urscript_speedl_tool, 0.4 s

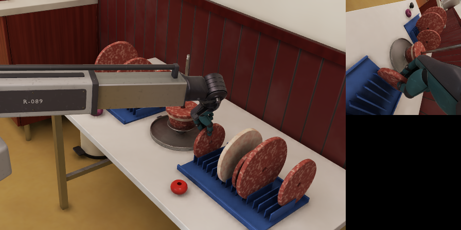R 172 755 1157, 41 91 3, -55 22 81, 9, tips 15 36 121, 24 60 122, 6 60 123, -8 28 67, -16 30 58. Base. Camera 886, 4 52 86, 100 -7 0

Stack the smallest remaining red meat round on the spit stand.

speedl(in_tool([0.007, -0.021, -0.115, -0.25, -0.01, -0.01]), a=5)
rq_move(255)
set_thumb([0.000, 0.000, 0.000])
set_index([-0.001, -0.003, -0.002])
set_middle([0.000, 0.000, 0.000])
set_ring([0.000, 0.003, -0.002])
set_little([-0.001, 0.002, -0.001])
set_base([0.000, 0.000, 0.000])
